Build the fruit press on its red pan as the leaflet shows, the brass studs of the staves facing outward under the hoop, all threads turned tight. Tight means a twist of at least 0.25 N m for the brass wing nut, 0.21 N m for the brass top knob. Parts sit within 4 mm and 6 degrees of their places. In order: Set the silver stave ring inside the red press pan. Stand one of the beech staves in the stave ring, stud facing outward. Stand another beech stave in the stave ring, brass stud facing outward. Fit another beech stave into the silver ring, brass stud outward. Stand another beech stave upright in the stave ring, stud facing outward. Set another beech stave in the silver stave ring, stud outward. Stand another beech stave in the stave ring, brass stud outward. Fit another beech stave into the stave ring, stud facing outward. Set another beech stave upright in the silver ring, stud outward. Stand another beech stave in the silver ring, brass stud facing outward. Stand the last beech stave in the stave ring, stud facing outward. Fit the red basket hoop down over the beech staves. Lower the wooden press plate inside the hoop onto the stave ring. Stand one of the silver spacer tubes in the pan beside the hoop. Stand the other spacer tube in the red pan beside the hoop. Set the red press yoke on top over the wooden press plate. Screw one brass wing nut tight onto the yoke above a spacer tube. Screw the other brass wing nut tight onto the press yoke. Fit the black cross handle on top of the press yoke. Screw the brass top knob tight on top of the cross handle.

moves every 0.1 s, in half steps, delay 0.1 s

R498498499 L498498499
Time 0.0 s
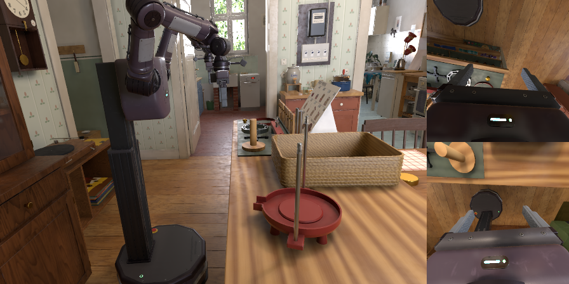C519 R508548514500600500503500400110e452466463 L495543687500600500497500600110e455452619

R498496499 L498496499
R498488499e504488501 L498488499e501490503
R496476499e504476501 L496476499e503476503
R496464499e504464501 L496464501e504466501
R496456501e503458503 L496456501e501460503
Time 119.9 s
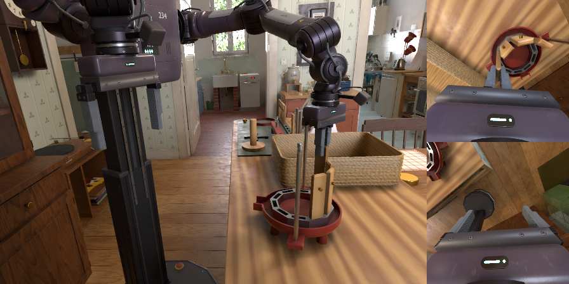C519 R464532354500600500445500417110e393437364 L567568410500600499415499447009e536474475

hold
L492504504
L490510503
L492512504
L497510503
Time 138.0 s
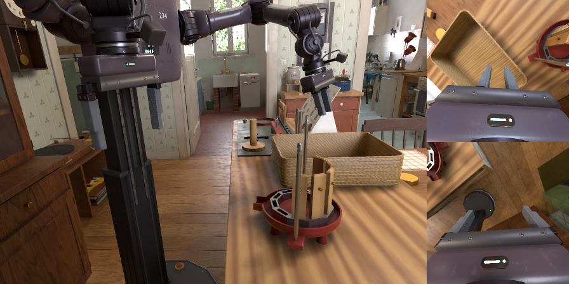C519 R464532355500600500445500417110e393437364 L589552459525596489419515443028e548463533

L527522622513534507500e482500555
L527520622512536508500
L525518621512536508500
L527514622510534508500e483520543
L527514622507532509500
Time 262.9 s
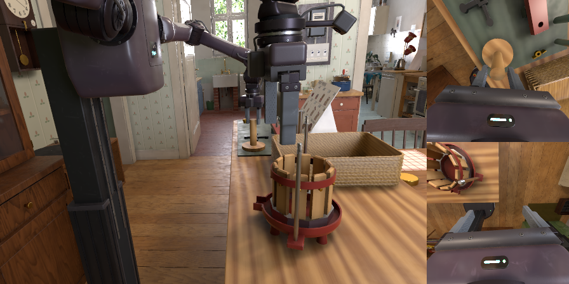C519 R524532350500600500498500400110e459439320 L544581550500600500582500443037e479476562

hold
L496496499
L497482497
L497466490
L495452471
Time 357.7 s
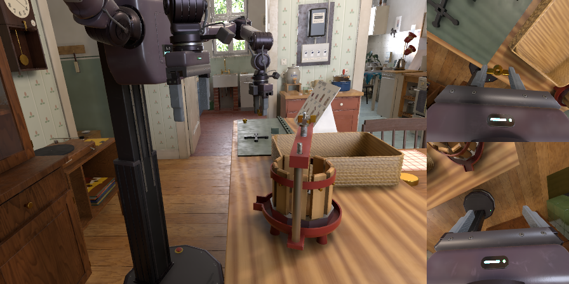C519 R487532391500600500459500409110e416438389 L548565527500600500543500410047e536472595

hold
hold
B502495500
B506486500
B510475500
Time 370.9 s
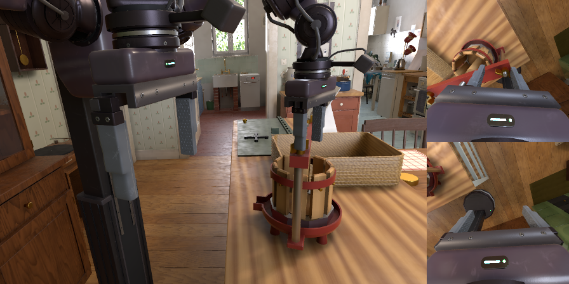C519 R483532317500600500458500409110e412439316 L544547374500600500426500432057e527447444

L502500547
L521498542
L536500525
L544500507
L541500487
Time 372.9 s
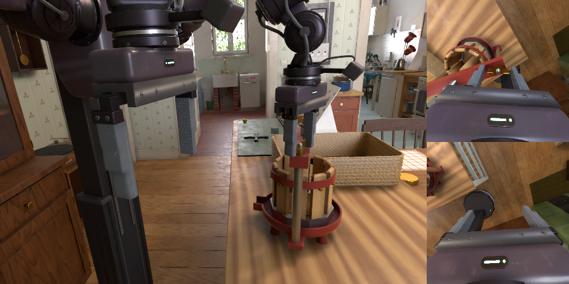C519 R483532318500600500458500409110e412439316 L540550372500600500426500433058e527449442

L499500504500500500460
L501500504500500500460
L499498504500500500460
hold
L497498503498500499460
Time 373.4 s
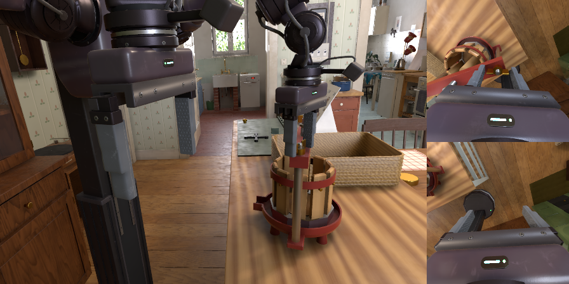C519 R483532318500600500458500409110e412438316 L540550372500600500426500433051e527449442

L497498503498500499490
L499498504500524500490
L499498504500564500490
L499498504500588500500e489490490
L499498504500596500500e496500494
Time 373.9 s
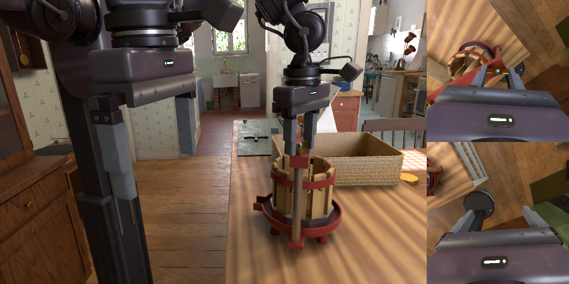C519 R483532318500600500458500409110e412439316 L540550372500600500413500451047e526448442

L499498504500598500500e499506496
L499498504500598500500e499506496
L499498504500598500500e498502495
L499498504500598500500e498502495
L497498503500598500500e498506493
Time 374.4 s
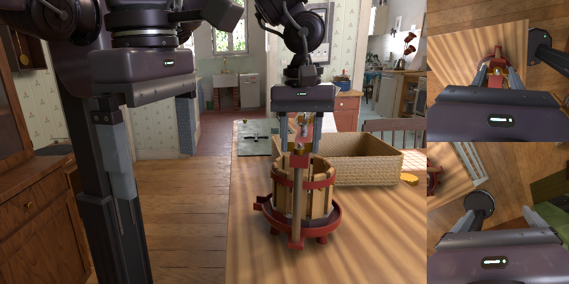C519 R483532318500600500458500409110e412438316 L540550372500600500409500541047e525447441

L497498503500598500500e498504495
L499498504500576500500e498506493
L499498504500536500500
hold
hold
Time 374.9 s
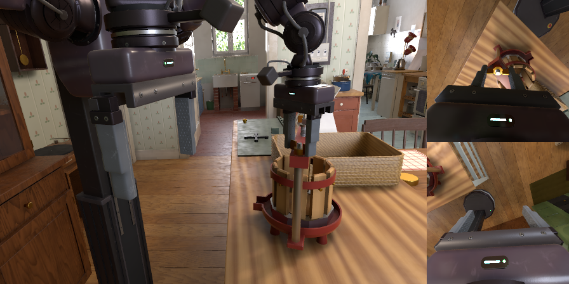C519 R483532318500600500458500409110e412438316 L540550372500600500457500590047e526447441

L499498504500504500513
hold
hold
hold
hold
hold
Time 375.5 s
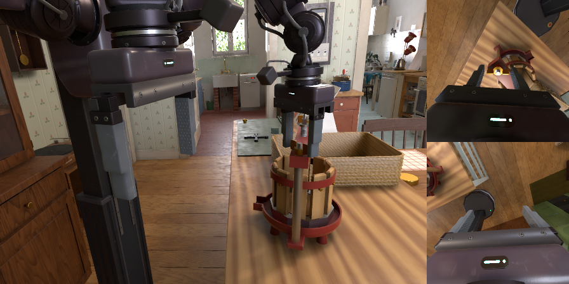C519 R483532318500600500458500409110e412438316 L540550372500600500458500591060e525447441

L497496503
L497482503
L498468506
L501462515
L505460529499498502500
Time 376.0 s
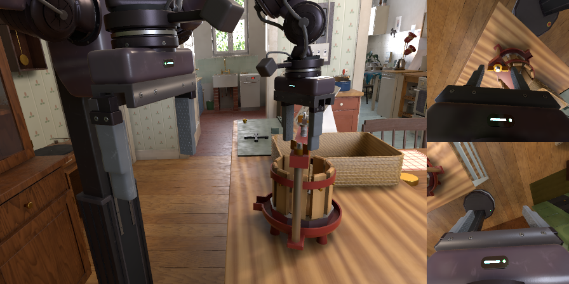C519 R483532318500600500458500409110e412438316 L540545373500600500459500591060e525445442

L514458556500488500500
L522458582500480500500
L527458603500476500500
L529462616500474500500
L529472623500474500500
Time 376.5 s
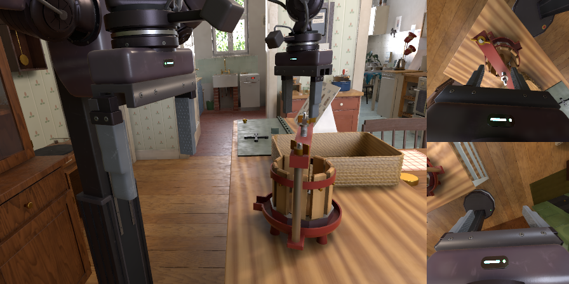C519 R483532318500600500458500409110e412438316 L546534393500600500445500584060e529437460

L530484625500474500500
L529502623502472501500
L527520620502470501500e515532601
L528536618500470500500e514546598
L529548616500472500500e509556594
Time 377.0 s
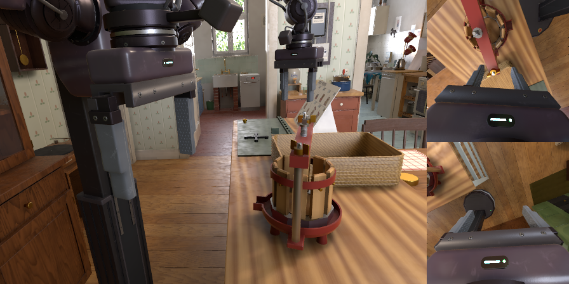C519 R483532318500600500458500409110e412438316 L555534426500600499425501566060e533437491

L528558614502472501500e503556582
L526562611502472501500e496560577
L526564607500472500500e490564575
L529564604500472500500e486564569
L533562605501472498500e480558561
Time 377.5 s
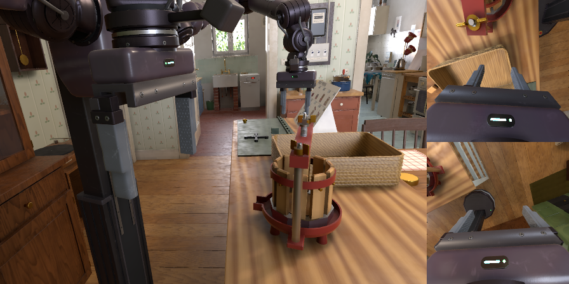C519 R483532318500600500458500409110e412439316 L563551456499600499410500543060e532453516

L537560606501472498500e480558550
L538556607500472500500e479550541
L541550606500472500500e480544533
L544544609501472498500e482538526
L543538611501472498500e484526520
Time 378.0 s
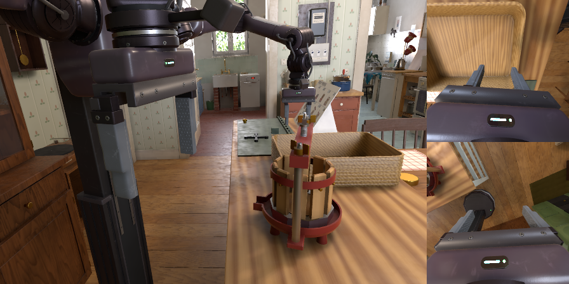C519 R483532318500600500458500409110e412438316 L575567486499600499401499517060e525468531

L543532613501474498500e488526515
L540530614500474500500e495522507
L533528616500472500500e501514498
L526526618501472498500e501508496
L517526621501474498500e503516499
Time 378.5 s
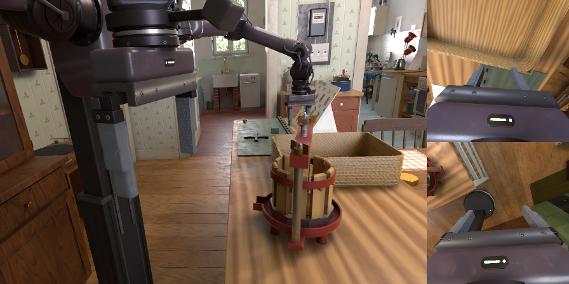C519 R483532318500600500458500409110e412439316 L587577518499600499400499490060e522475536

L503526622501474498500e499522502
L485526620503474499500e495520507
L469526616503476499500
L452528610500476500500
L439530606500476500500
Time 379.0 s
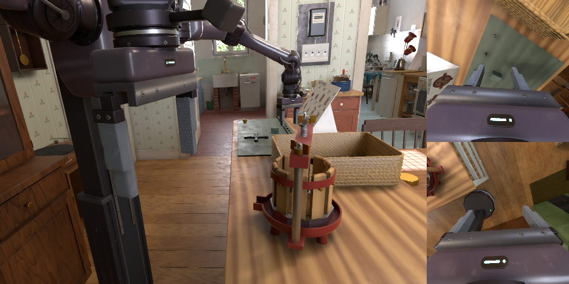C519 R483532318500600500458500409110e412438316 L584585552500600500406500466060e520479538

L429530600501478498500
L422530593501480498500
L416530587500480500500
L414528580500480500500
L423526566501482498500
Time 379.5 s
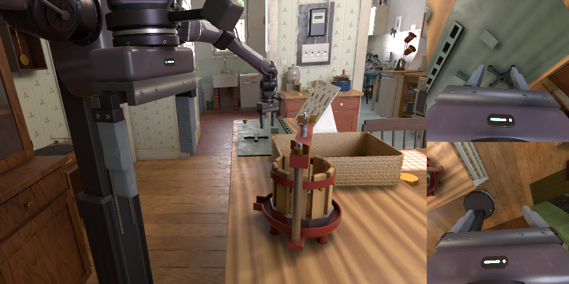C519 R483532318500600500458500409110e412438316 L564594579500600499415499447060e510482545

L438524550501486498500
L460522528
L481520512
L493512502
hold
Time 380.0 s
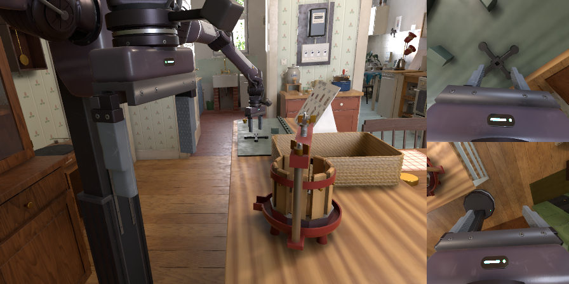C519 R483532318500600500458500409110e412438316 L552601589500600499419500441060e506483547

hold
hold
hold
hold
L497498497
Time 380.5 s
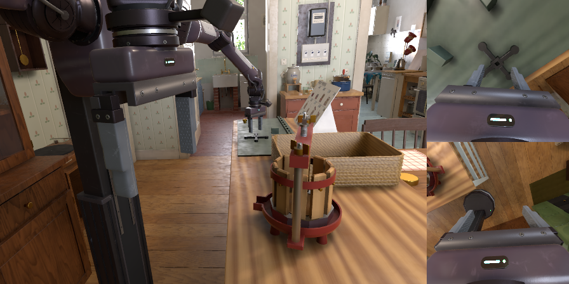C519 R483532318500600500458500409110e412438316 L552601589500600500419500441060e507483547

L498496493
hold
hold
L500516500
L501536503
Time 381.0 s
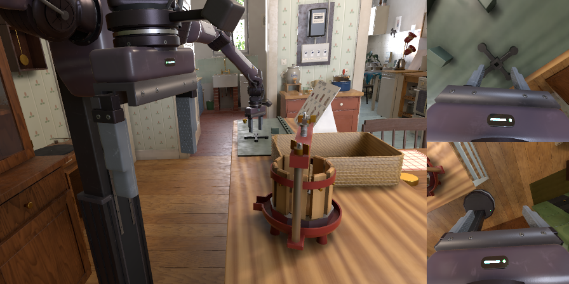C519 R483532318500600500458500409110e412438316 L553601588501600500420500441060e506483547

L502542501e522540480
L498540499e514544486
L496524501
hold
hold
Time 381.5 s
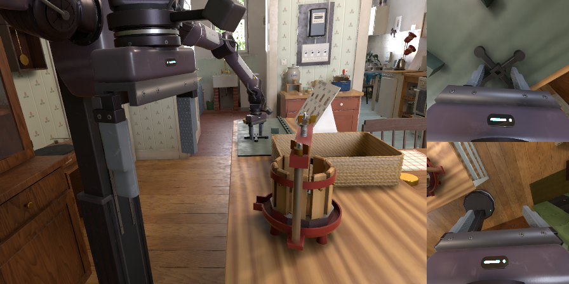C519 R483532318500600500458500409110e412438316 L553611588500600499419500441060e510491543

hold
L496498499500500500460
L498498499500500500460
L499498497500500500460
hold
hold
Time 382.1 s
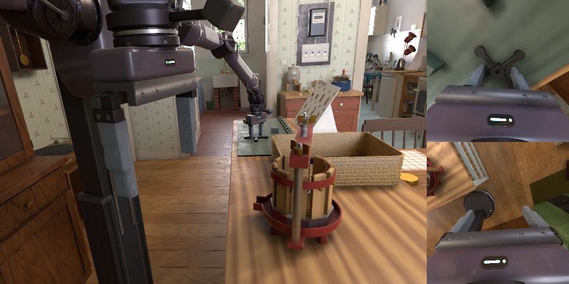C519 R483532318500600500458500409110e412438316 L553611588500600499419500441060e510491543

L496496501500500500460
L496498499500500500490
L498498499500500500490
L498496499500500500490
L499484497
L504470495
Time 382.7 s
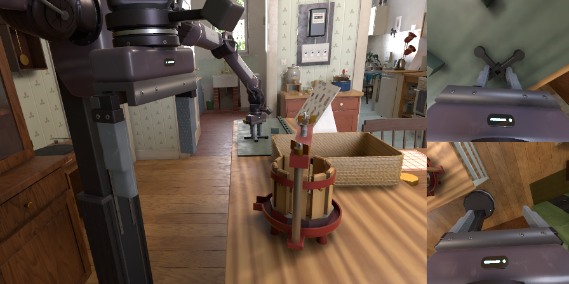C519 R483532318500600500458500409110e412438316 L553611588500600499419500441036e510491543

L523460489
L546456478
L571448462500502500500
L587442446500504500500
L589438434502504501500
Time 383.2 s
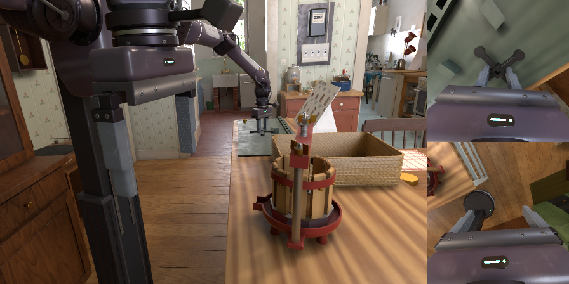C519 R483532318500600500458500409110e412438316 L563601583500600499419500441036e513487542

L584440424
L573442413500502500500
L560444402498504499500
L544450393
L530456385500504500500
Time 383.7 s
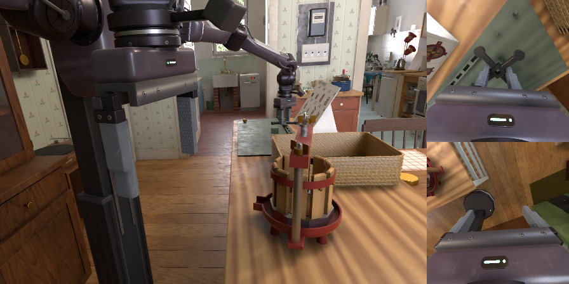C519 R483532318500600500458500409110e412438316 L586585561500600500417500444036e522483535

L517460379
L508464376500504500500e504476495
L498466374
L492468372500502500500
L485470374500504500500
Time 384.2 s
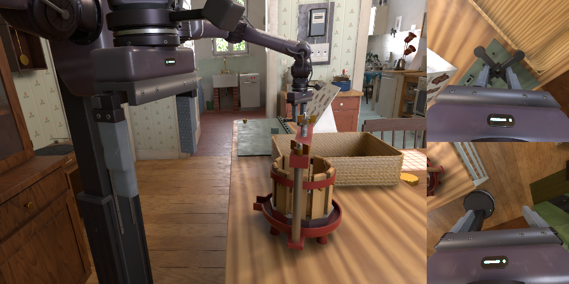C519 R483532318500600500458500409110e412438316 L591575528500600500415500447036e522477535

L483468375498504499500
L481466374498504499500
L480464376500504500500
L480458378500504500500e534480457
L481450379499504502500e537462449
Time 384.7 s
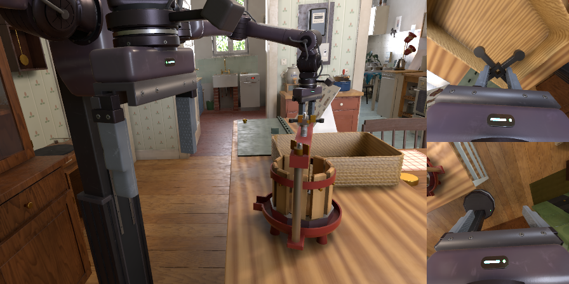C519 R483532318500600500458500409110e412438316 L587567493500600500414501450036e527475531

L484440384499506502500e538456439
L482432390500506500500e533448437
L478428395500506500500e527444435
L474424400e520438433
L467426401498504499500e511432432
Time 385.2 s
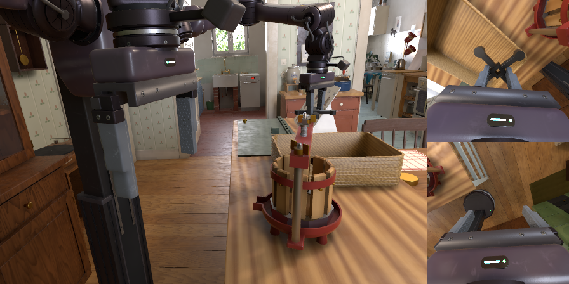C519 R483532318500600500458500409110e412438316 L582550461500600500411500454036e535462516

L461428399498506499500e508438429
L453434400e505444425
L449438399500504500500e498444421
L445446398e495452418
L442454395e488454415
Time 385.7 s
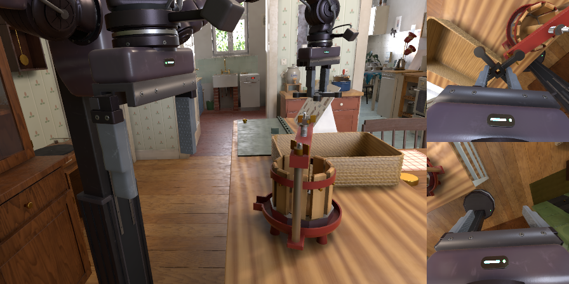C519 R483532318500600500458500409110e412438316 L571532433500600500409500458036e536445497

L439464396500504500500e488464413
L438478400e492484414
L447508415497502501500e499504425
L462532440e506518443
L479540469498502499500
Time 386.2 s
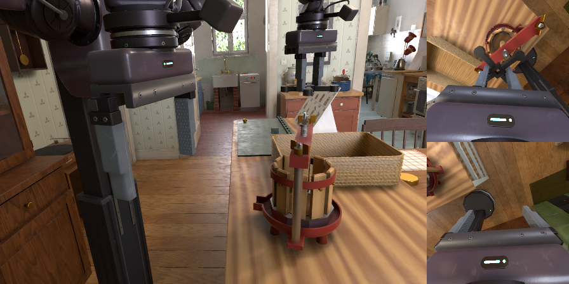C519 R483532317500600500458500409110e412438316 L554526405500600501408500460036e533438475

L494536494
L499520504
hold
hold
hold
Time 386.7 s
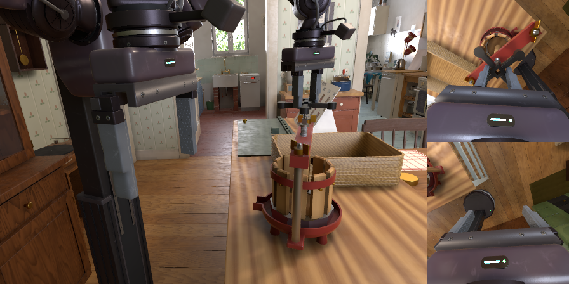C519 R483532318500600500458500409110e412438316 L552533400500600500408500460036e535441471

L497498503
L499498504
L500498506
L501500509
hold
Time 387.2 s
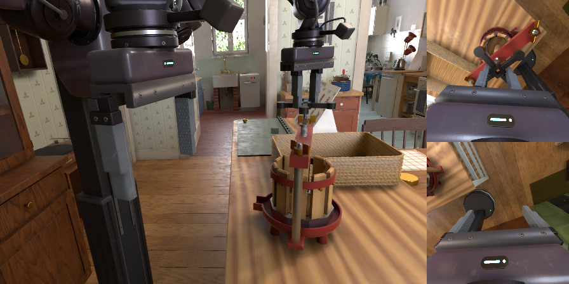C519 R483532318500600500458500409110e412438316 L552533400500600500408500461036e535441471

L498498506
hold
hold
L499504504
L498512506
L498516506
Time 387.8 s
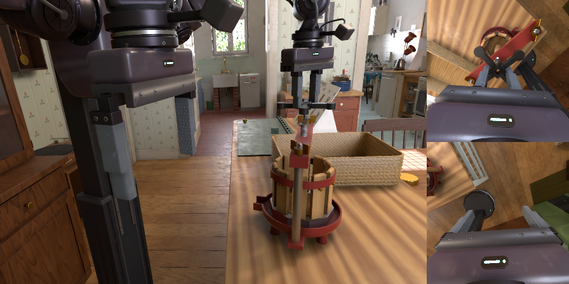C519 R483532318500600500458500409110e412438316 L552534401500600500408500461036e535442471

L499516504
L499516504
L497516503
L497512503
L499508504
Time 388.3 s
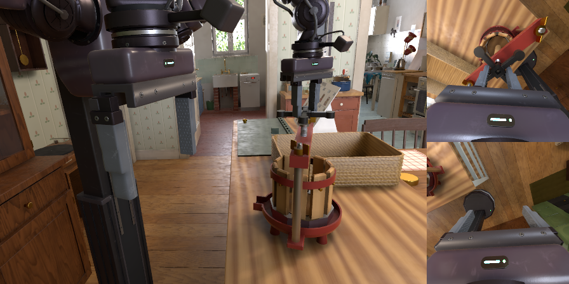C519 R483532318500600500458500409110e412438316 L552539401500600500408500461036e536444471

L499508504
L499510504
L499510504
L499508504
L497504503
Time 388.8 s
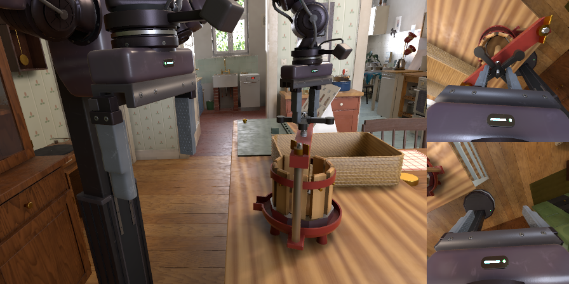C519 R483532318500600500458500409110e412438316 L552543401500600500408500461036e537446470

hold
hold
L499502504
L499504504500500500516
hold
hold
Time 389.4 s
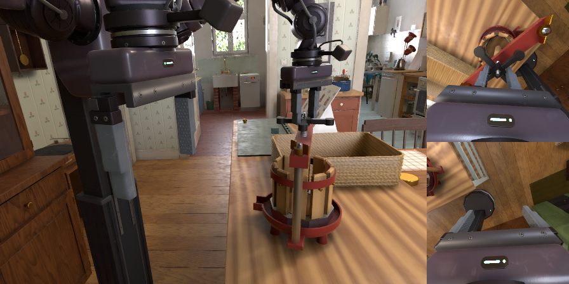C519 R483532318500600500458500409110e412438316 L552543401500600500408500460036e537446470

hold
hold
hold
L497494503
L497480503
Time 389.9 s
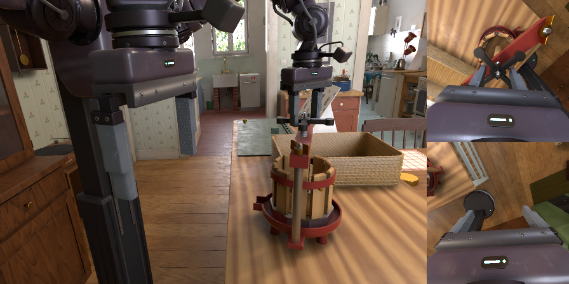C519 R483532318500600500458500409110e412438316 L552544401500600500408500460052e537447470

L497464508
L503448520500496500500
L509438541500490500500
L518444576500484500500
L528462607500476500500
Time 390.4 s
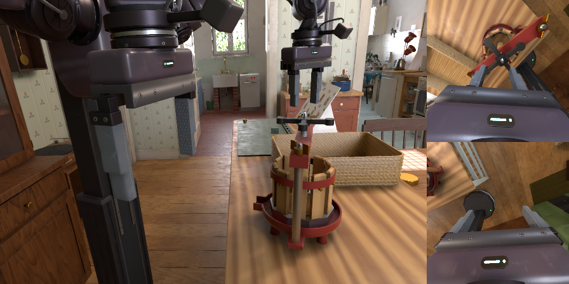C519 R483532317500600500458500409110e412438316 L553531407501600500410501456052e536442476

L533488622499472502500e492500595
L535514623499472502500e490512588
L533540616502472501500
L531558609502472501500
L533568603500472500500
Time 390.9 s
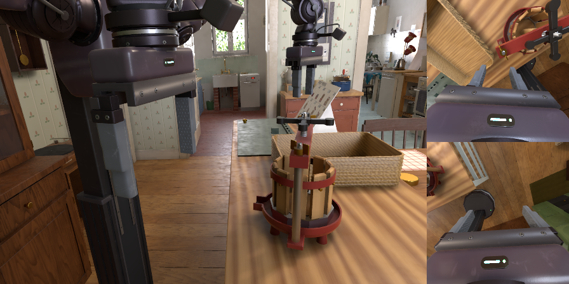C519 R483532318500600500458500409110e412439316 L563534439500600500425500434052e533443502

L532572601501474498500
L532570601501476498500
L532568602500476500500
L533568605500474500500e488554547
L535564606501476498500e487560542
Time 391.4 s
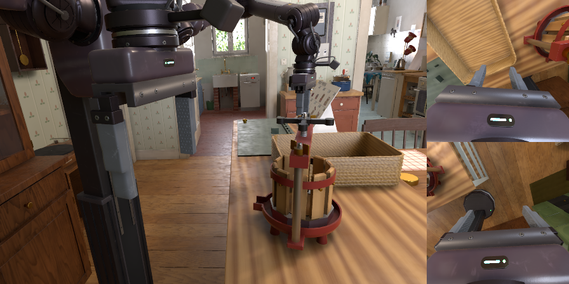C519 R483532318500600500458500409110e412439316 L573554467499600499444499417052e531456520

L534560608501478498500e481556542
L533554609501478498500e482544532
L533548611500478500500e485536524
L529544614500478500500e487528519
L527542616501480498500e492530512
